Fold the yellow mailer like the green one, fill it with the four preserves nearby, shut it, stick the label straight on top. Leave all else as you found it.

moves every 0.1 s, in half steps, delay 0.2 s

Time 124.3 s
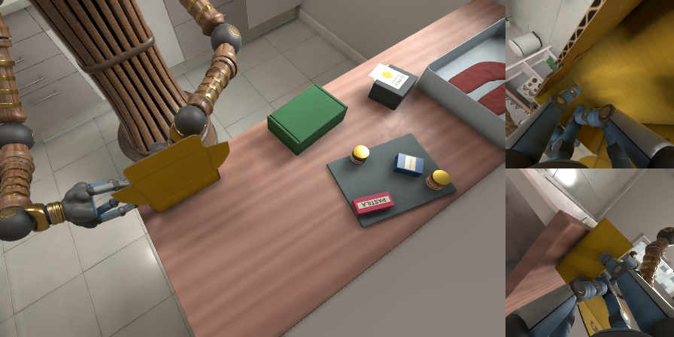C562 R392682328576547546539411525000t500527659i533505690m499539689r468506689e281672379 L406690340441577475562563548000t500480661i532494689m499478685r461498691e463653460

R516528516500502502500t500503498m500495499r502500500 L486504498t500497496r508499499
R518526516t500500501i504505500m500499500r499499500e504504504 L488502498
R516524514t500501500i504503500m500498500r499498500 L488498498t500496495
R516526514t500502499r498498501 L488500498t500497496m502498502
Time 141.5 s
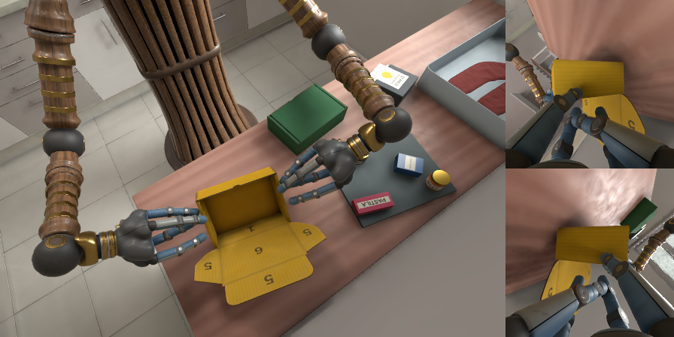C562 R447667297579552532548414519000t500528661i536505690m499536690r468504689e342659362 L513666323420551469547586520000t500471659i526495688m499462691r468496690e549650445

Rm500496499 Lt500499499i509492501
Ri500507500 Li511492502
Ri495507499 Lt500501501i510492502
Ri492508498
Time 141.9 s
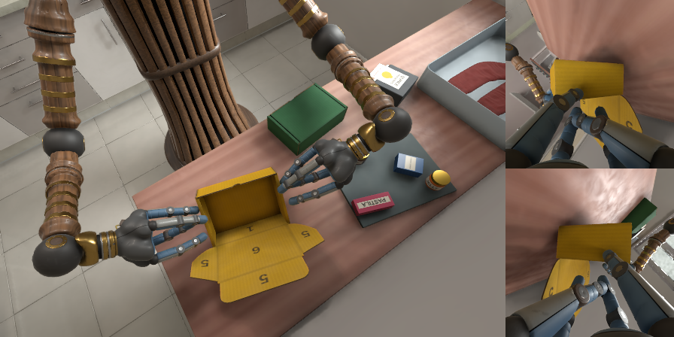C562 R447667297579552533548414520000t500527661i542505692m499535690r468504689e342659362 L513667323420551468547586520000t500472660i526495687m499464690r468496690e549650446

Ri492508498m500498500 Lt500501501i510492502
Lt500500499
Ri496507498 Li511491502
Rm500496499 Lt500496496i511491502
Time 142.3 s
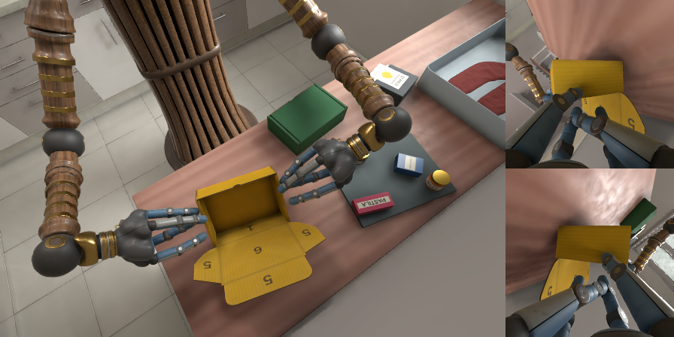C562 R447667297579552533548414520000t500527661i536506691m499536690r468504689e342658362 L513667323420551468547586520000t500473661i527495688m499464690r468496690e549650446

R506502508500504500500t500501499 L488500502i511491502
R502504516500510500500i502507500 L486502508i510491502
R497508528500514500500 L482506518t500496496i509491502m500503499
R493512538500516498500 L479512531t500500499i508491501
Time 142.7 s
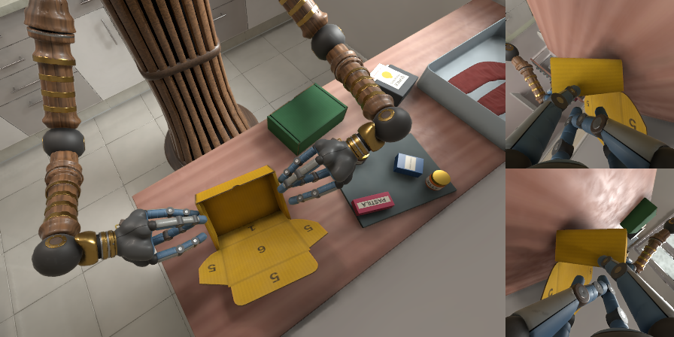C562 R446667297579552532548414519000t500527661i528505688m499535690r468504689e342659362 L513667323420551469547586520000t500471659i533495689m499464690r468496690e549650446

R491518546500514498500i506507501 L477516539m500503499
R491526550500508500500i509507502 L477522543i501491499m500501500
R493532548500504500500 L477530543t500499500i498492499m500501500
R497538540i512507503 L479536537t500499500i499492499
